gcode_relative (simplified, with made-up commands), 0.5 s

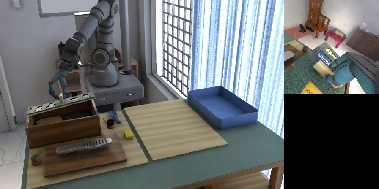R 398 -246 176, 33 11 -94, 0 -99 -11, 7, tips 13 28 104, 17 48 105, 3 48 105. Base. Camera 1516 -239 659, -87 27 -41, 31 95 -3

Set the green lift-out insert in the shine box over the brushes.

G91 G1 X-2.5 Y-14.1 Z-16.3 A-1.6 B0.2 C0.0 S0.0
